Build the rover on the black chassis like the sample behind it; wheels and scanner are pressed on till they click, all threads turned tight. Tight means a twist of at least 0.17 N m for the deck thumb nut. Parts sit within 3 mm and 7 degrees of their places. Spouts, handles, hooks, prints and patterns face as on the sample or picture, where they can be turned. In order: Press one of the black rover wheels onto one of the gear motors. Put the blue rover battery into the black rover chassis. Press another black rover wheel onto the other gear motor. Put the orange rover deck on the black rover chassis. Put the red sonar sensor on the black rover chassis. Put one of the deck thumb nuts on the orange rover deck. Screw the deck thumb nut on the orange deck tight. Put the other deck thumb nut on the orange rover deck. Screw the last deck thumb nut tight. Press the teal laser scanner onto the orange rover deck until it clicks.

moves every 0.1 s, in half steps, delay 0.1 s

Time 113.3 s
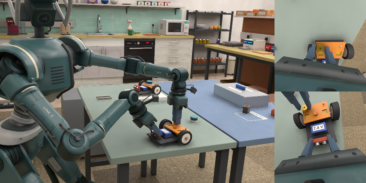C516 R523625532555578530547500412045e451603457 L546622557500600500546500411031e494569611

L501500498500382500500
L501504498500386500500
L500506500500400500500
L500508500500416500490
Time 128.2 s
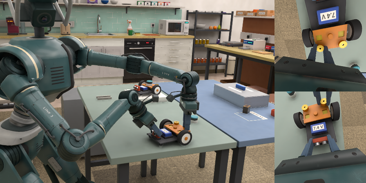C516 R523625532555578530547500412045e451603457 L555622541500600500514500599023e497561589

L500500500501586498510
L500500500501550498509
L500500500500518500500
hold
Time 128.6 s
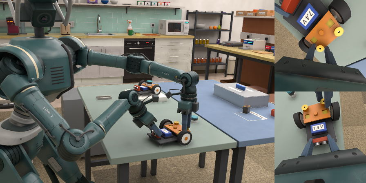C516 R523625532555578530547500412045e451603457 L555622541501600500552500585032e498561589

hold
hold
L500496500500466500500
L500494500500430500500
L500494500500404500500
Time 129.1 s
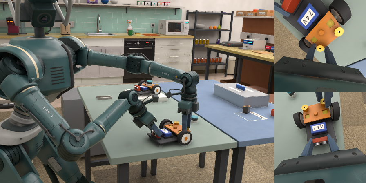C516 R523626532555578530547500412045e451603457 L555622541500600500537500593032e498561589

L500496500500392500500
L500498500500386500500
L500500500500384500500
L500500500500384500500
